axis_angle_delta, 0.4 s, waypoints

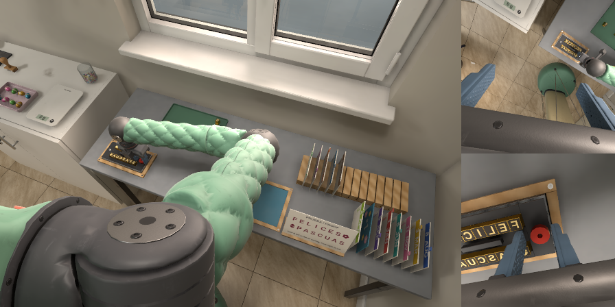R 595 115 801, 0 0 -100, -31 -95 0, 35. L 678 426 1415, 0 0 -100, 0 -100 0, 110. Base. Camera 46 -337 1783, 51 7 -85, 7 -100 -4

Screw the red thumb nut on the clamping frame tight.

right position: -0.2 0.0 0.7; rotation: 0.00 0.00 1.00 28.5
left position: 0.0 -0.1 0.0; rotation: 0.68 -0.73 -0.12 0.1
base: 0.0 0.0 0.0
